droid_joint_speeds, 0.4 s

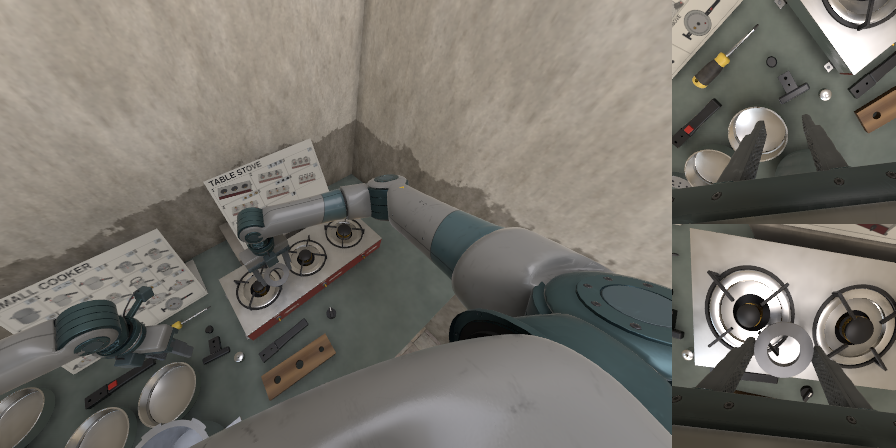R joints 63 11 -90 96 63 -88 68, 508 43 164, -1 -1 -100, 30 -95 1, 83. L joints 55 68 -90 135 57 -77 55, 365 330 186, 0 0 -100, -26 -97 0, 53. Torso joints 933. Base. Camera 127 -24 852, 58 -22 -78, -35 -94 0

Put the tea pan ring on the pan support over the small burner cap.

[-0.03, -0.27, 0.00, -0.34, -0.02, 0.04, -0.07, 0.43, 0.00, -0.01, 0.00, 0.00, 0.00, -0.01, 0.01, 0.58, 0.001, 0.000, 0.000, 0.000]
